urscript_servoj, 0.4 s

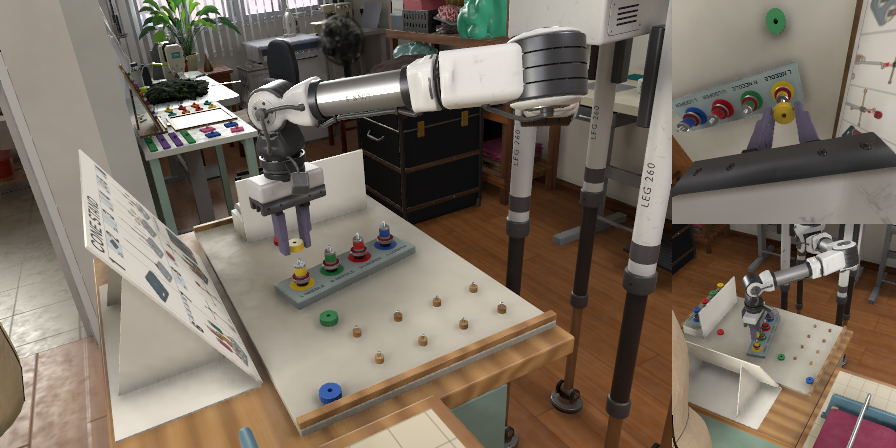R joints -45 109 95 99 72 82 -146, 753 -47 105, 1 0 -100, 100 7 1, 28. Torso joints 628. Base. Camera 1040 666 501, -41 -80 -44, -86 50 -10
servoj([-0.7877, 1.9025, 1.6504, 1.7331, 1.2579, 1.4361, -2.5500])
rq_move(190)
set_torso([0.628])
set_base([0.000, 0.000, 0.0000])

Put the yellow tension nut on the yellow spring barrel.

servoj([-0.7921, 1.8890, 1.6588, 1.7429, 1.2757, 1.4279, -2.5660])
rq_move(255)
set_base([0.000, 0.000, 0.0001])
